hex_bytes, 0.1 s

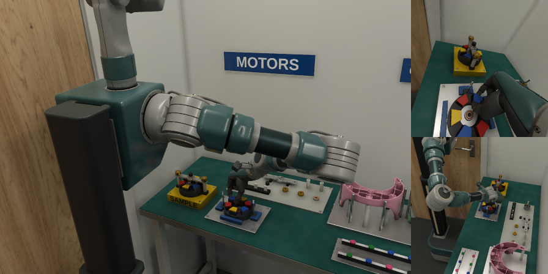R 54 694 1016, -24 97 -9, -47 -3 88, 9, tips 16 29 124, 16 62 126, 7 45 63, -10 42 56, -22 42 51. Base. Camera 737, -3 41 91, 100 7 0

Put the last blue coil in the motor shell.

8078087A5800800800E1E8007F3802800800800800800800800800800800800800800800800
